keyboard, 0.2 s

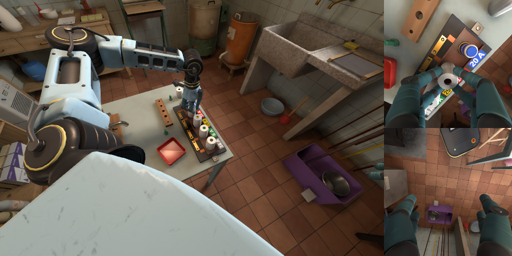R 455 293 20, 0 100 0, -54 0 84, 112, tips 19 -66 131, 19 66 131, -19 66 131, -19 -66 131. L -1 463 414, 0 100 0, 49 1 87, 17, tips 19 16 130, 19 -17 131, -19 -15 130, -19 15 130. Base. Head 35 57. Camera 547, 0 84 54, 100 0 0

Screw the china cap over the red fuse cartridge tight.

L> s1 e23 x14
